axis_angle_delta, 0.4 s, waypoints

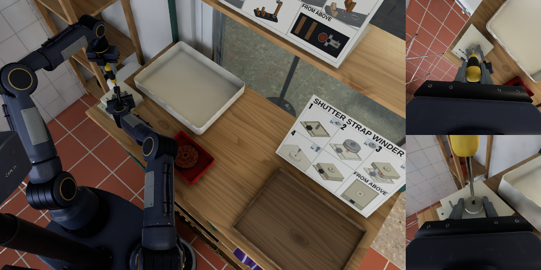R 544 405 53, 55 68 -49, 78 -62 0, 44. L 547 406 220, 0 0 -100, 47 -89 0, 28. Base. Camera 72 -339 1157, 40 25 -88, 53 -85 0

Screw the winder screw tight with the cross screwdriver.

right position: 0.0 -0.1 -0.2; rotation: -0.99 0.13 -0.01 0.4; gripper: 3.4
left position: -0.1 0.0 0.6; rotation: 0.08 0.00 1.00 0.7; gripper: 0.0
base: 0.0 0.0 0.0
